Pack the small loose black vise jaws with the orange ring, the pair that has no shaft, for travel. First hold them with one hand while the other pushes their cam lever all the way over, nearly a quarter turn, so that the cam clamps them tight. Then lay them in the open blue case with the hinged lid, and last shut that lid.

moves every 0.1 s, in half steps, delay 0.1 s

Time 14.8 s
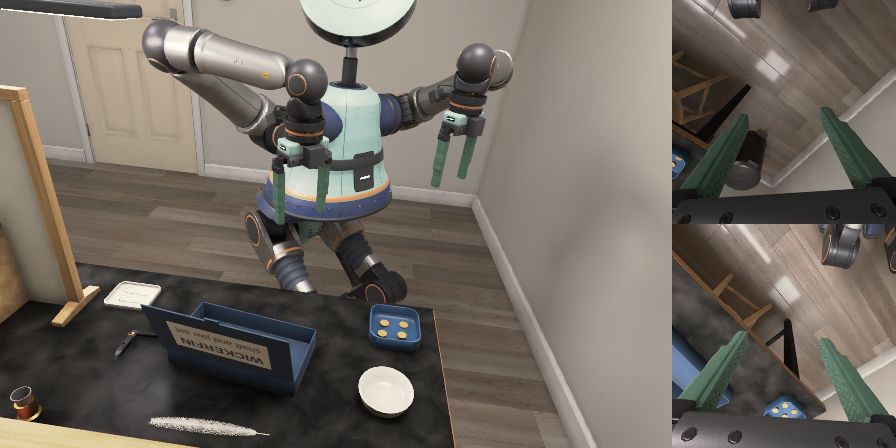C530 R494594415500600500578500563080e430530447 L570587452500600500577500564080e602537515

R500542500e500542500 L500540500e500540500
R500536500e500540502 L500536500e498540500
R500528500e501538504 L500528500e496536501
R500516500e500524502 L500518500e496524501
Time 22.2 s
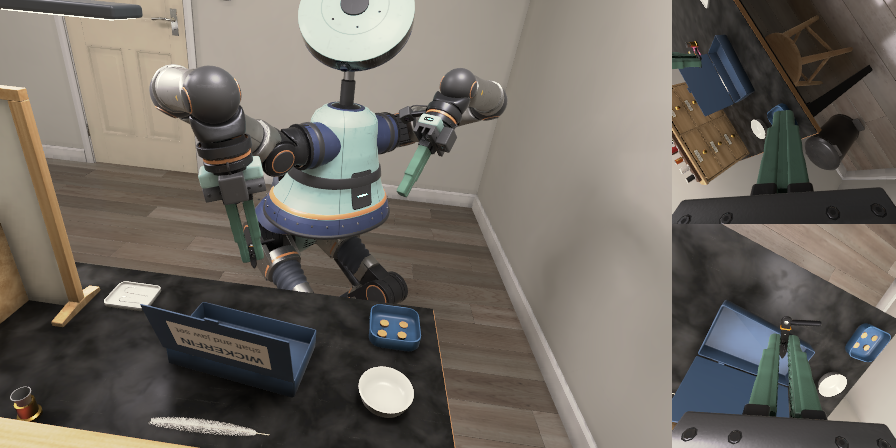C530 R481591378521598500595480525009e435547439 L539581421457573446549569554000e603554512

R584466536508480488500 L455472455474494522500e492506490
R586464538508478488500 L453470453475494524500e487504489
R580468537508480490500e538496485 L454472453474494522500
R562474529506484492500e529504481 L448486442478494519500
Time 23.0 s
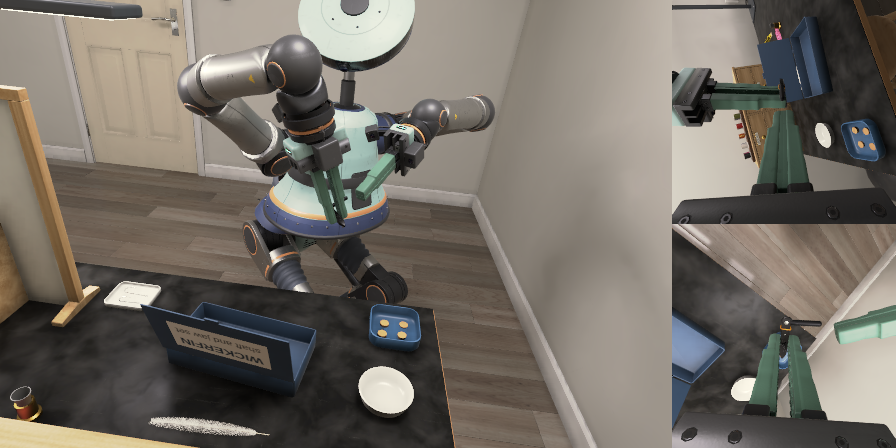C530 R509579390530594515583466545008e448544434 L518574399446538425522592531000e592559501

hold
hold
L493502504500500502500
L485504507
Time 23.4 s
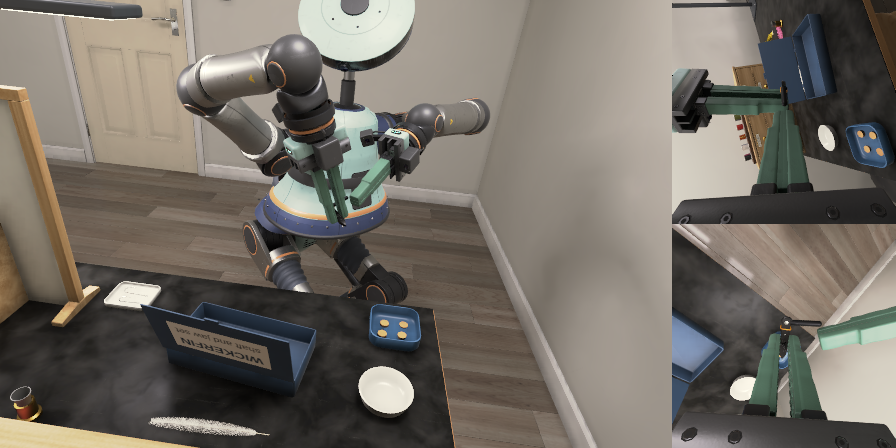C530 R509579390531594515582466545008e448544434 L517575397446538425522593530000e590561500

L484502512
L485498514
R500500500 L485500514
L483500514500500500500
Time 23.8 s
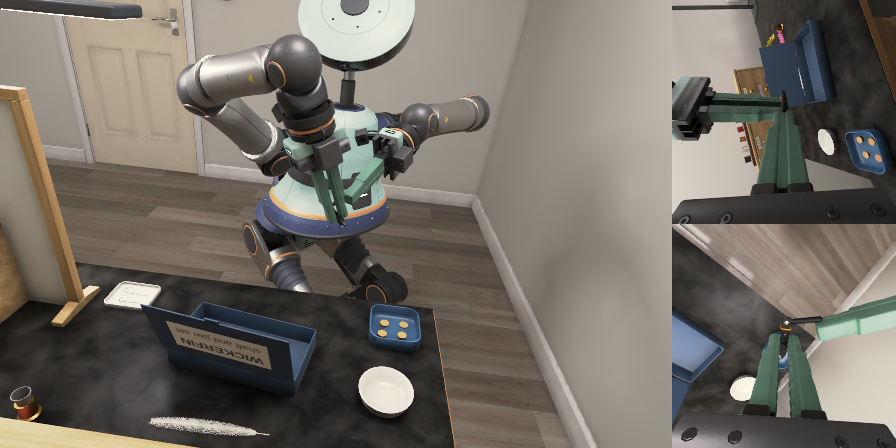C530 R509579390530594515582466545009e448544434 L514575399446537425521593531000e589559500

L482500510
L481502508
L480504504
L482504502
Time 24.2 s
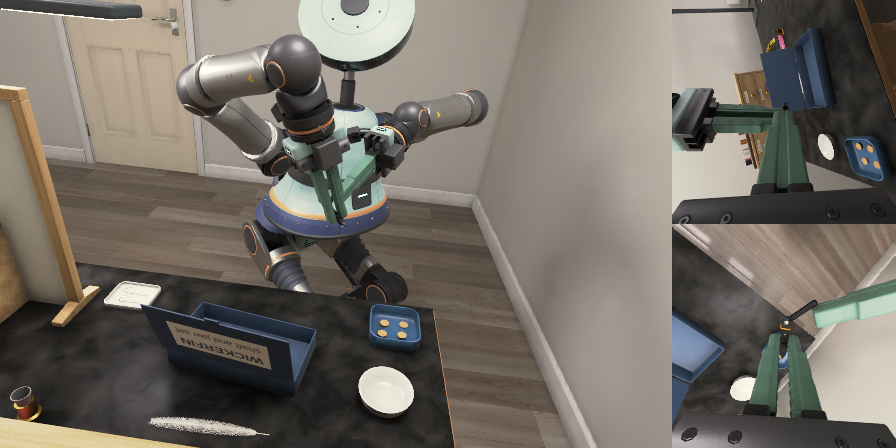C530 R509579390530594515582466546009e448544434 L510575401446537424521593531000e588556501

L486502501
L488502501
hold
hold
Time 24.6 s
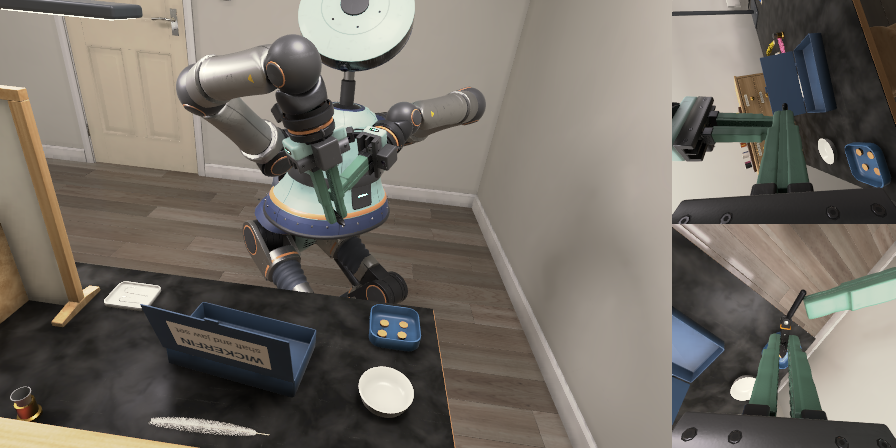C530 R509579390530594515582466546009e448544434 L507576401446537424521593531000e586555501

hold
L498500498
L495500497
hold
hold
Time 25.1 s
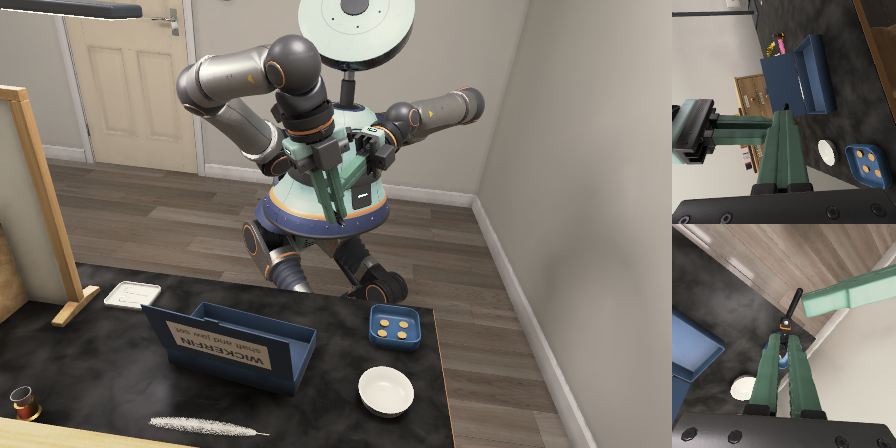C530 R509579390530594515582466546009e448544434 L507576401446537424521593531000e585555501

L498502498
hold
L498502498500500498500
L496504499
L493506497
hold
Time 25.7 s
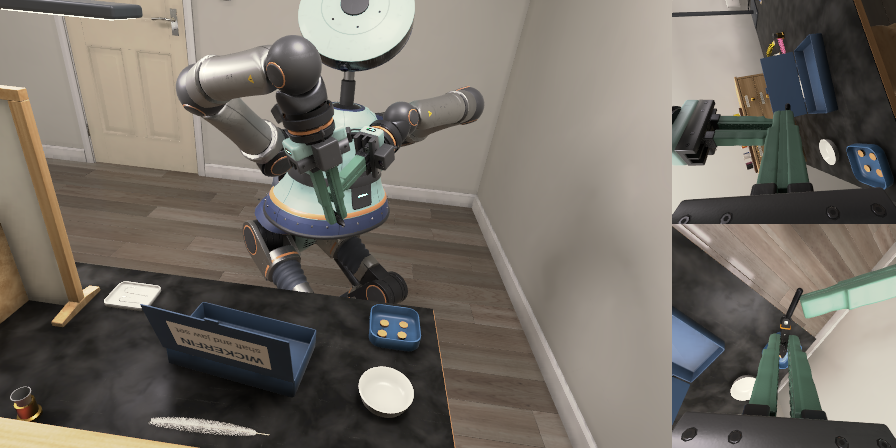C530 R509580390530594515582466546009e448544434 L506576401447537424522593530000e585555500

hold
hold
L508500508
R502498500 L520494518500502500521
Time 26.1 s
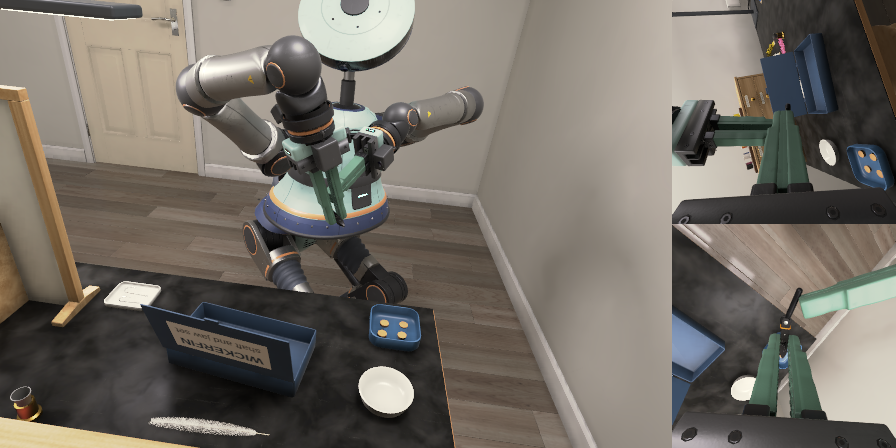C530 R509580390530594515582466546009e448544434 L506576401447537424522593530000e585555500

R486504485497496503500 L537486528e537482528
R470514466491488504500 L546480541500500500540e546476541
R453524445483480506500 L546480549500500500540e549478544
R441530429477474509500 L539484553500500500540
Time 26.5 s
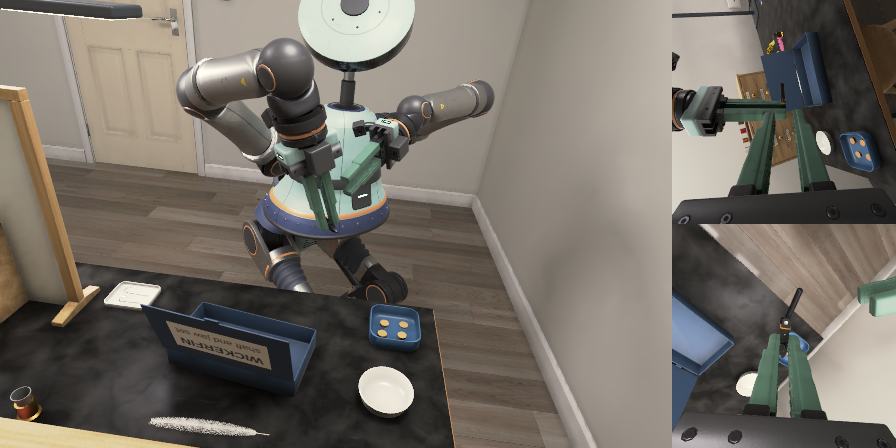C530 R505582385528595512580470552009e448545433 L514573408446537424522593530024e592551506

R435532420476472512500 L530490542502500500540
R435532420476472512500 L519494529502500500540
R435532420476472510500 L507498513500502500534
R438530424477472509500 L501498504
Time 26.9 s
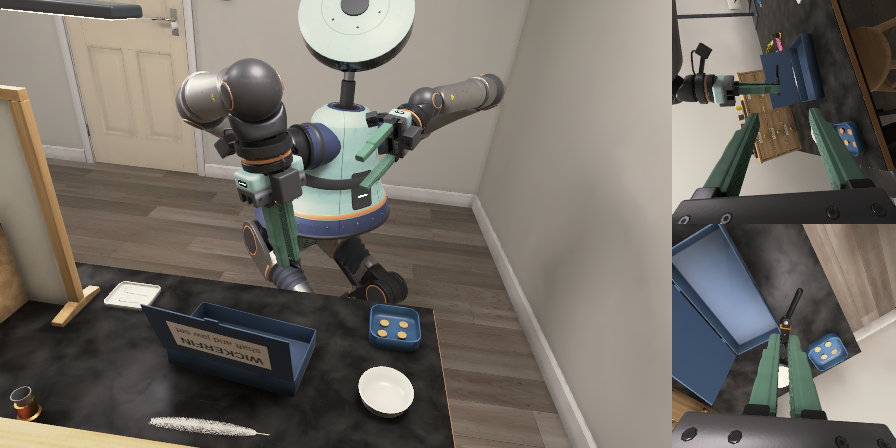C530 R490589368519598500569486571009e449549430 L520570417446537424522593530060e600548514

R451524439481478508500
R469514462487486505500
R483506481
R496502493498498502500
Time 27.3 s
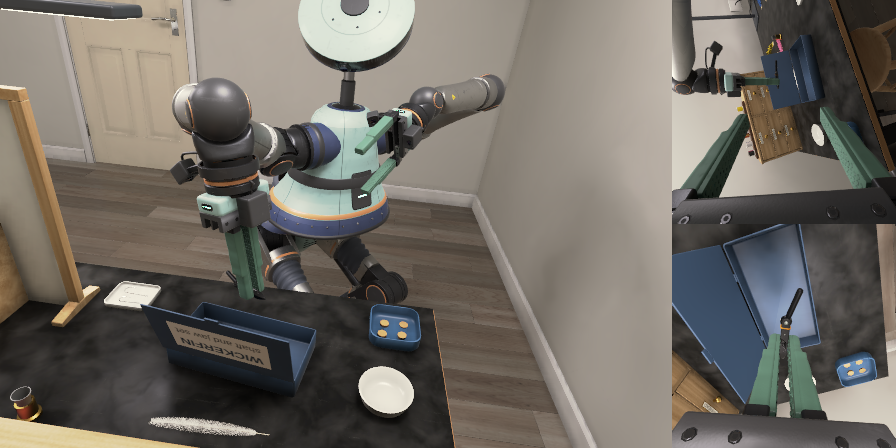C530 R481593357515598491558498581009e449552427 L520570417446537425522593530080e601549514

hold
hold
R500518502
R502538502
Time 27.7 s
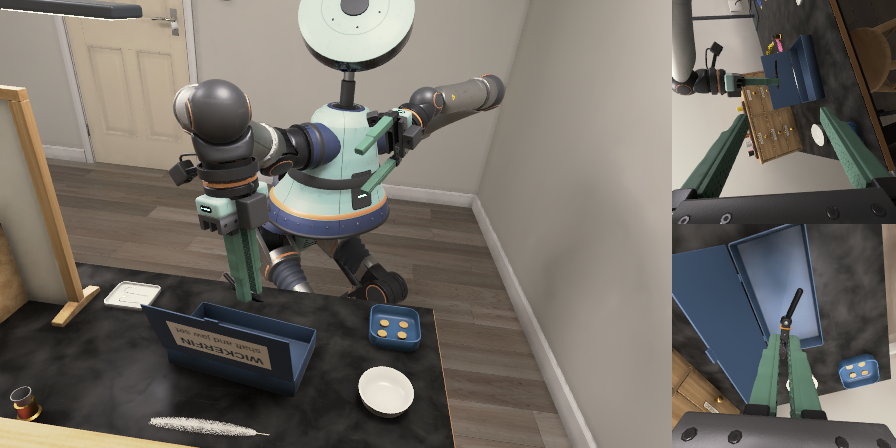C530 R481594357514599491558499582008e450552427 L520570417446537425522593530080e601549514

R502560502500500498500
R505574503
R504578501
R506572499
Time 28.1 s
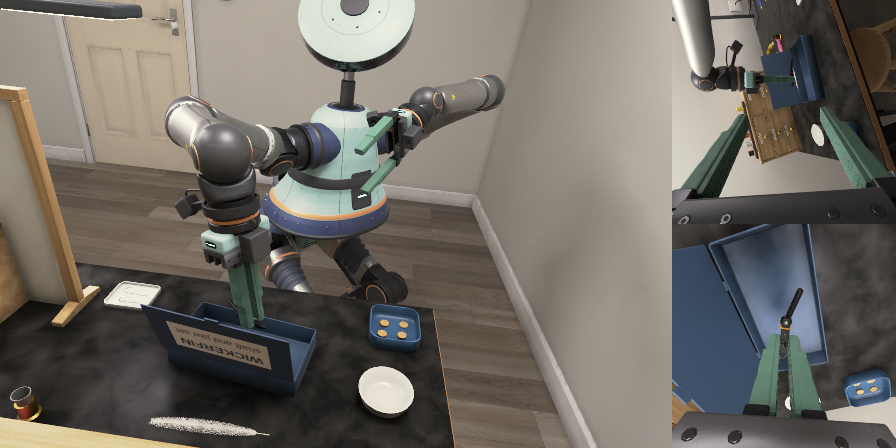C530 R481608357515598491558499582009e444557427 L520570417446537425522593530080e601549514

R506560499
R504548499
R502528498
R502514498
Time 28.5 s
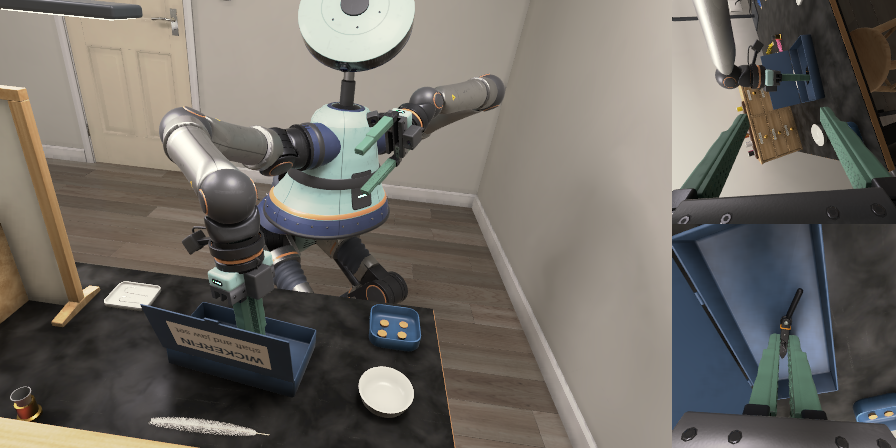C530 R482620357515598491558499582008e441561426 L520570417446537425522593530080e601549514

R502506500
hold
hold
R500502500
R500500500500500500512
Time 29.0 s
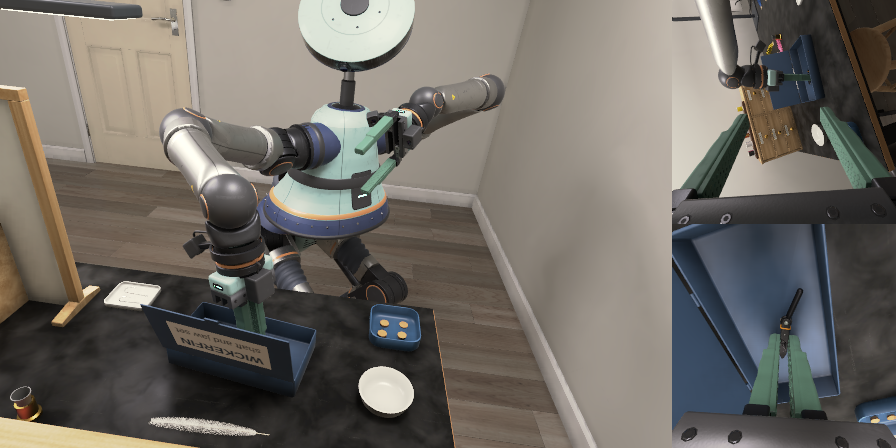C530 R482621356514598490558500582008e442562426 L520570417446537425522593530080e601549514

hold
hold
hold
R500496500
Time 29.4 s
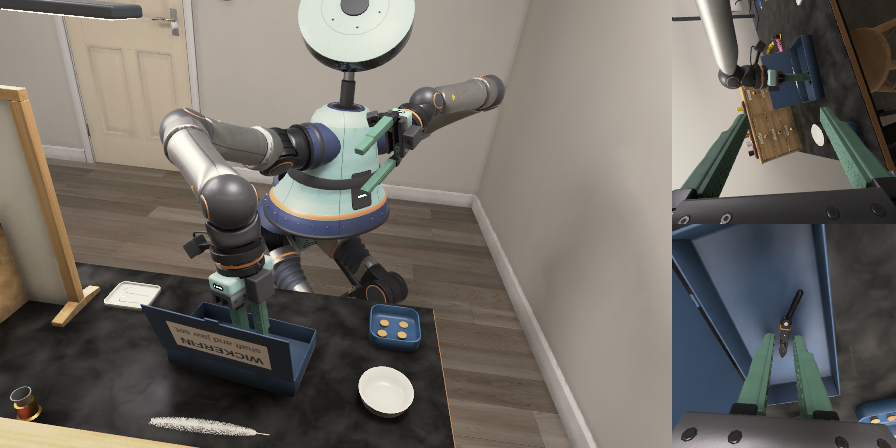C530 R482621356514599490558500582020e442562426 L520570417446537425522593530080e601549514

R498480500
R496458501496500499500
R491434498487500499500
R488422491480500501500
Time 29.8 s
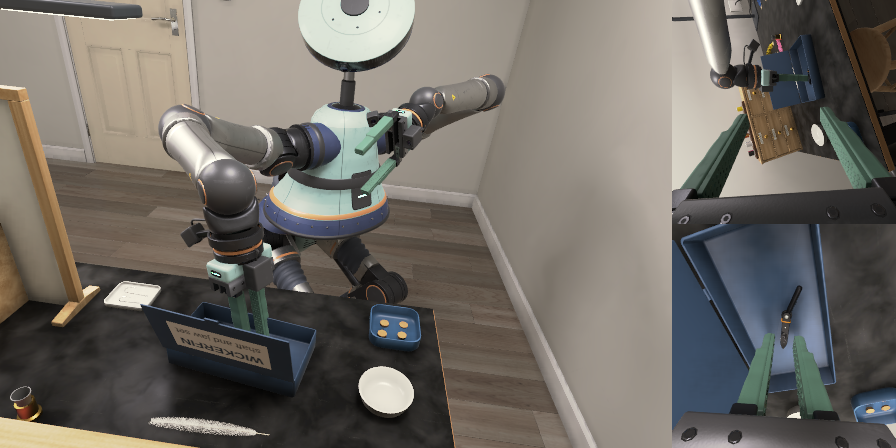C530 R482614356515598488558501582020e441560426 L520570417446537425522593530080e601549514

R486424485473500500500
R486434483469500501500
R485440481467500499500
R487438480467500499500e469494525
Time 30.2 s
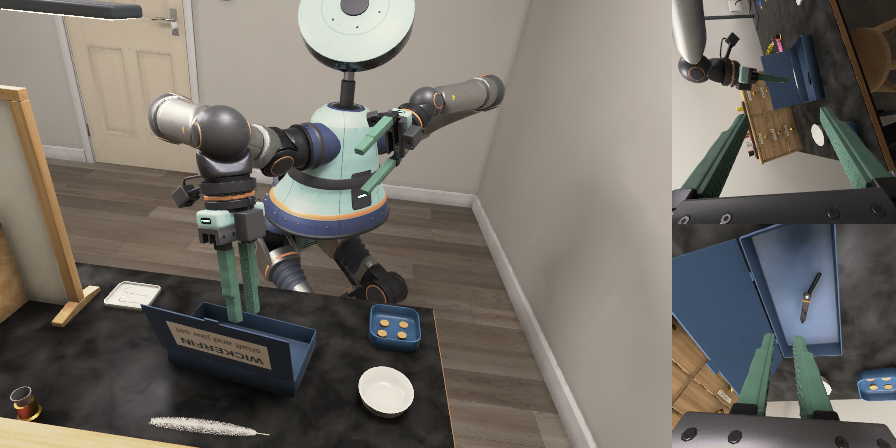C530 R479598353515593467558519580021e435557432 L520570417446537425522593530080e601549514

R487438480467500499500
R488438482467498501500
R491452486475498499500
R494470491485500499500
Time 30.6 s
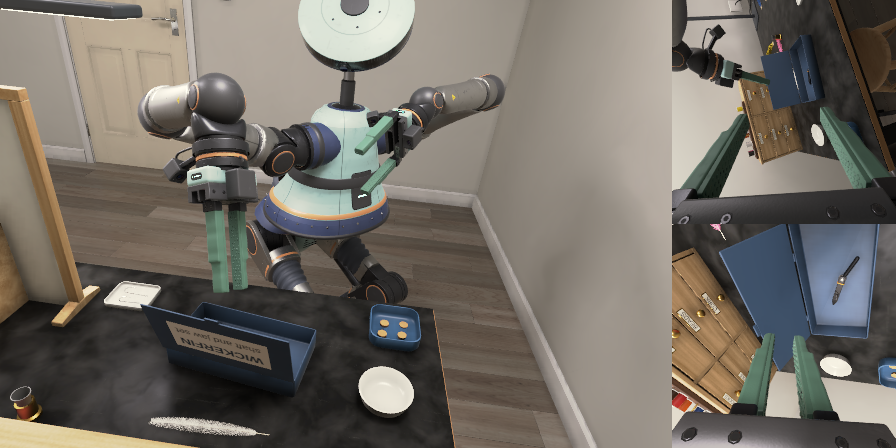C530 R476585349515583446557537573020e428557437 L520570417446537425522593530080e601549514

R497486495492500500500
hold
R500500500
hold
R500500498
R496500480
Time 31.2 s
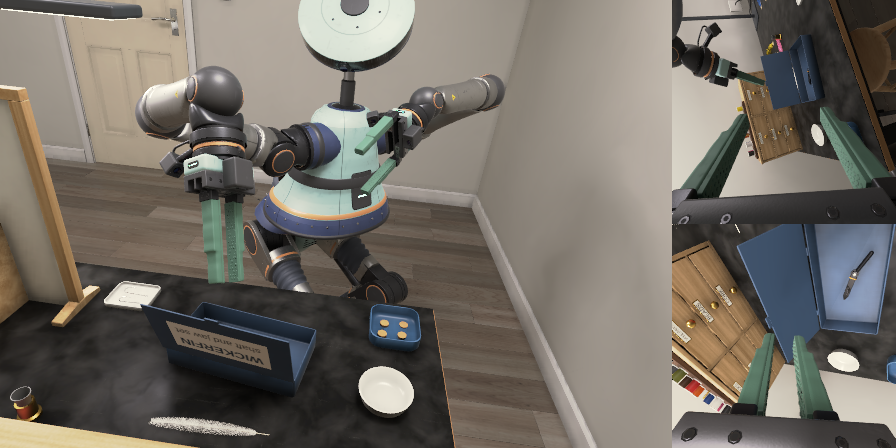C530 R476582348516580442557541571020e427557438 L520570417446537425522593530080e601549514

R490500457
R484502430
R483504414502500500500
R485518423
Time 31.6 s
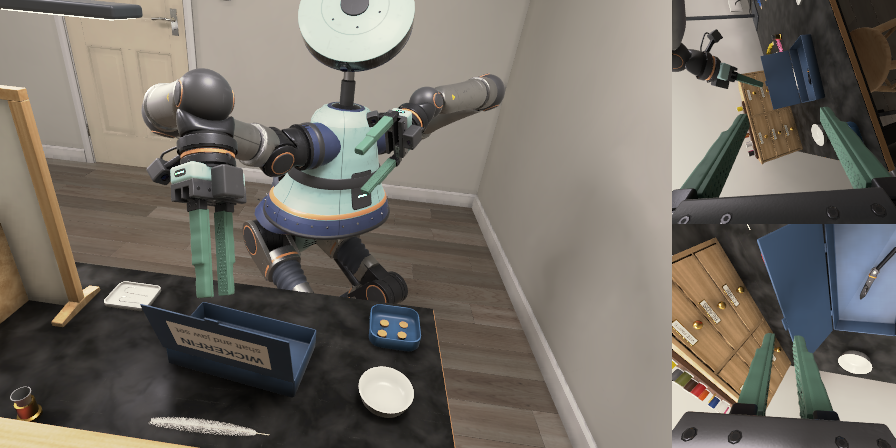C530 R473582339516580442557541571020e433555434 L520570417446537425522593530080e601548514

R488534447
R496536491498502500500
R506528527
R514510552
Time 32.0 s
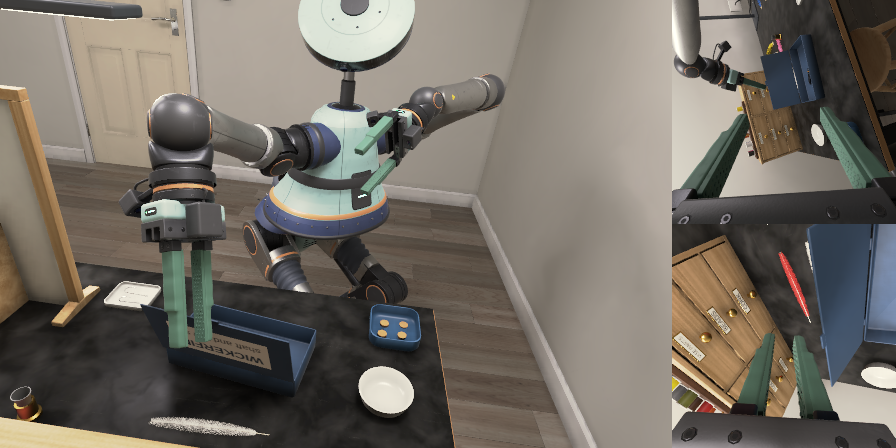C530 R471589329515581443557540571020e440556429 L520570417446537425522593530080e601548514

R517498564
R516506572
R515510568
R515520566
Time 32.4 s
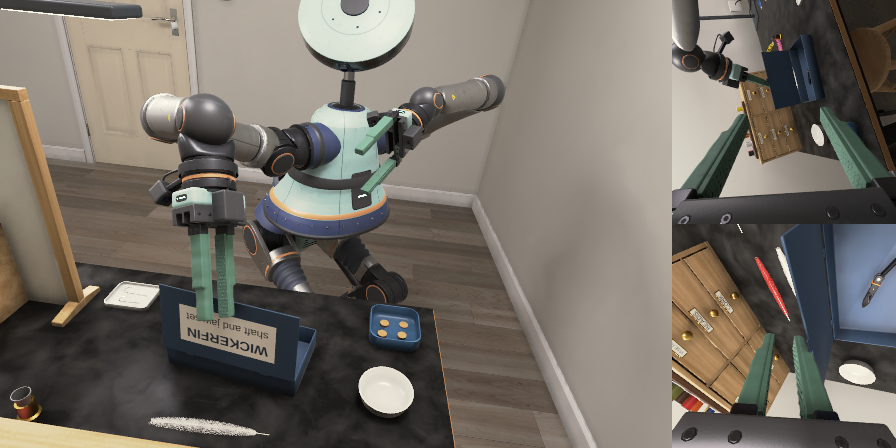C530 R474589342515580442558541571020e429559435 L520570417446537425522593530080e601549514

R514532562
R512544555
R513550546
R510550535
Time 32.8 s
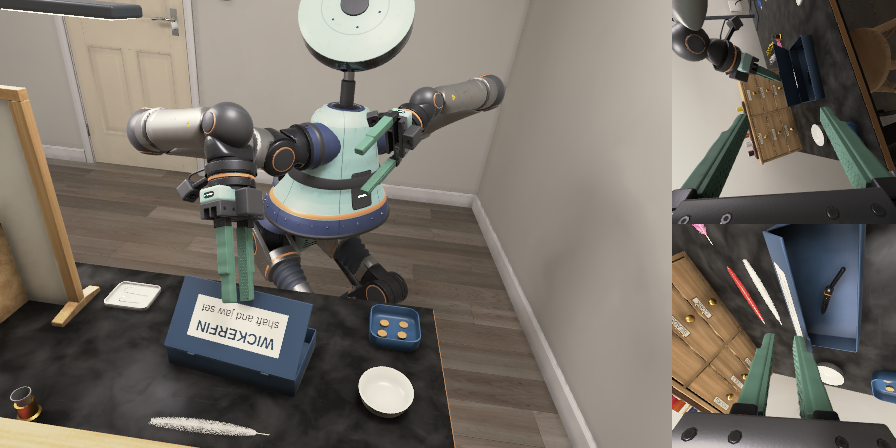C530 R478596355515580442558541571020e420568438 L520570417446537425522593530080e601549514

R508550525
R504544516
R502534508
R501526504
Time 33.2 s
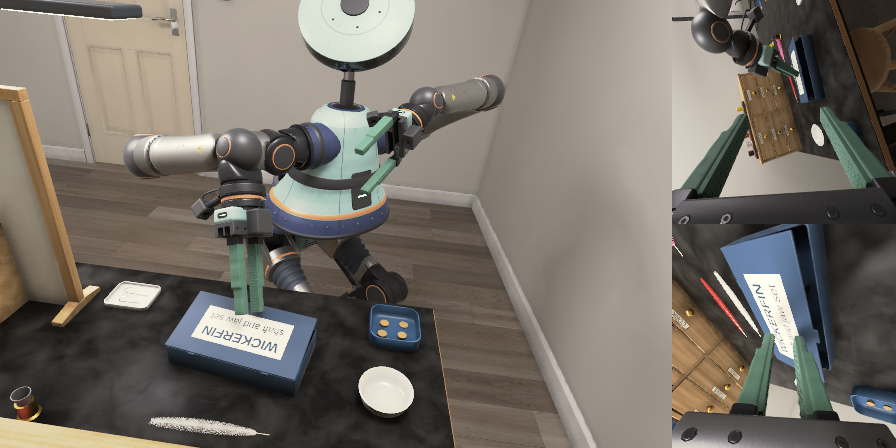C530 R480606361515580442558541571020e417580438 L520570417446537425522593530080e601549514

R500520502
R500514502
R498516502
R498516500
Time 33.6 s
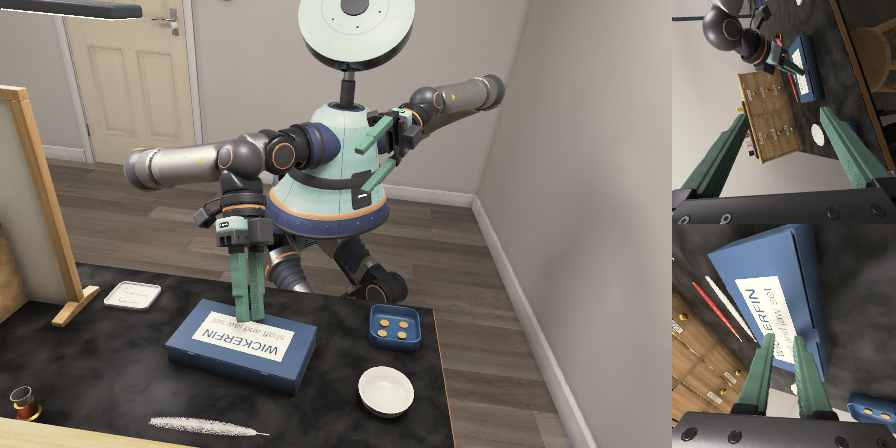C530 R480610362515580442558541571020e417585437 L520570417446537425522593530080e601548514

R498516500
hold
hold
hold
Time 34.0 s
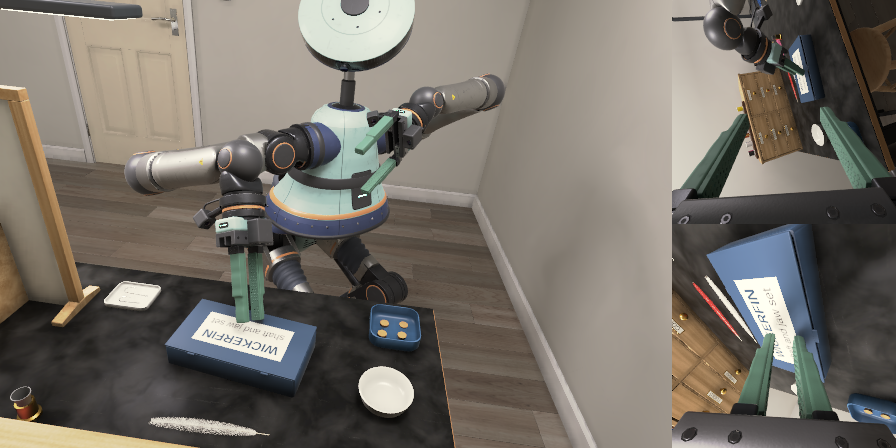C530 R480610362515579441558541571020e417587437 L520570417446537425522593530080e601548514

hold
R500518500
R500524500
R500528500
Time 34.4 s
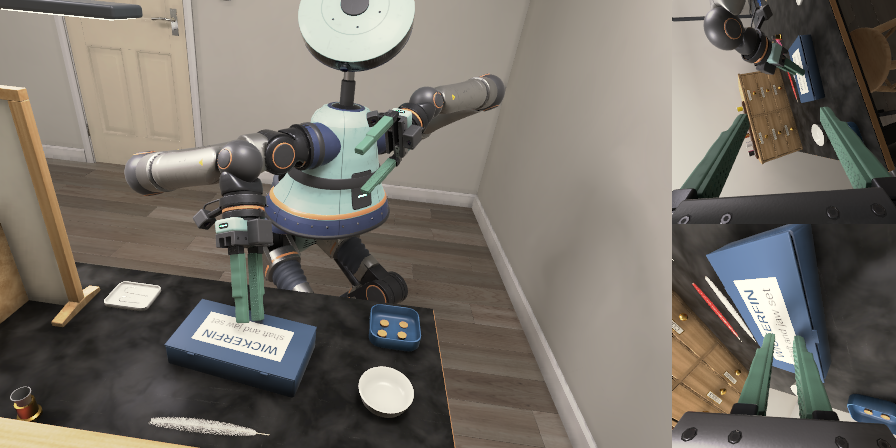C530 R480610362515579441558541570020e417587437 L520570417446537425522593530080e601549514

R500528500
R500526500
R500530500
hold
